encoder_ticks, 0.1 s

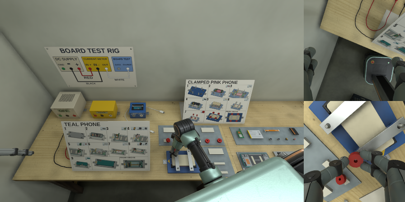R joints -8 5 102 5 -94 -124, 373 -263 58, 0 0 -100, -57 82 0, 18, tips 0 -17 145, 12 18 147, -12 17 146. L joints 11 49 113 52 -105 108, 466 408 309, 17 0 -98, 0 -100 0, 126, tips 0 75 145, 12 -74 147, -12 -74 147. Torso joints 879. Base. Head -20 49. Camera 126 -26 833, 61 -22 -76, -34 -94 0
1956,2107,3205,2106,983,641,18,0,-17,145,12,18,147,-12,17,146,2168,2609,3335,2638,851,3276,126,0,75,145,12,-74,147,-12,-74,147,879,0,0,2048,1822,2606

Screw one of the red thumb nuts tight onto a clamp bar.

1956,2108,3207,2107,980,982,3,0,-5,141,12,8,143,-12,8,143,2168,2610,3335,2638,852,3276,126,0,75,145,12,-74,147,-12,-74,147,880,0,0,2048,1823,2607
